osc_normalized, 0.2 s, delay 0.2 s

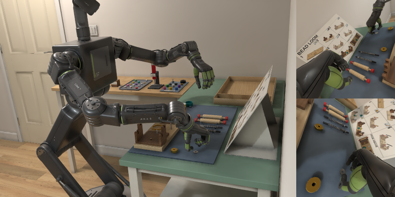R 613 -175 21, 0 1 -100, 49 87 0, 16, tips 17 26 106, 17 69 108, 6 44 74, -10 40 66, -22 39 60. L 547 193 172, 7 -15 -99, -80 58 -14, 24, tips 15 -27 124, 21 -66 125, 4 -66 125, -13 -67 122, -27 -69 109. Base. Camera 927 -1214 608, -41 85 -31, 91 41 -9

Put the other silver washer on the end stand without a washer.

[0.001, -0.004, -0.023, -0.021, -0.002, -0.014, 0.68, 0.000, 0.000, 0.000, 0.000, 0.000, 0.000, 0.000, 0.000, 0.000, 0.000, 0.000, 0.000, 0.000, 0.000, 0.000, 0.000, 0.000, 0.000, 0.000, 0.000, 0.000, 0.50, 0.000, 0.000, 0.000, 0.000, 0.000, 0.000, 0.000, 0.000, 0.000, 0.000, 0.000, 0.000, 0.000, 0.000, 0.000, 0.000, 0.000, 0.000]
